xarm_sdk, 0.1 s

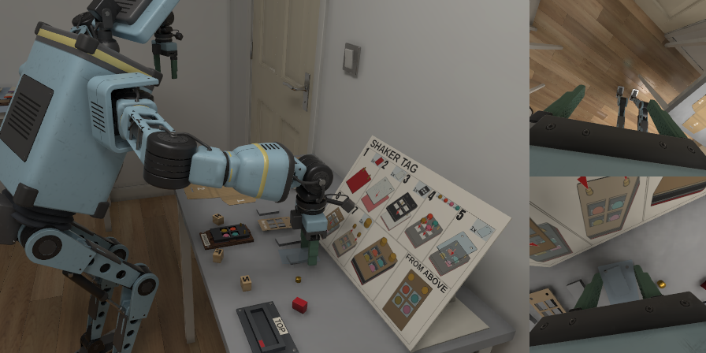R 250 -723 23, 3 -2 -100, -56 -83 0, 56. L 467 242 256, 0 0 -100, 0 -100 0, 110. Base. Camera -419 -1244 622, 63 64 -43, 72 -69 4
right.set_servo_cartesian([249.7, -723.2, 23.3, 179.8, -2.1, -33.8])
right.set_gripper_position(430)
left.set_servo_cartesian([467.5, 242.4, 255.6, -180.0, 0.0, 0.1])
left.set_gripper_position(850)
base.move(0.0, 0.0, 0.0)

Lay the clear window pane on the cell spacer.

right.set_servo_cartesian([247.4, -716.3, 44.8, 180.0, -1.6, -33.1])
right.set_gripper_position(407)
left.set_servo_cartesian([467.4, 242.6, 255.7, -180.0, 0.0, 0.1])
base.move(-0.1, -0.2, 0.0)
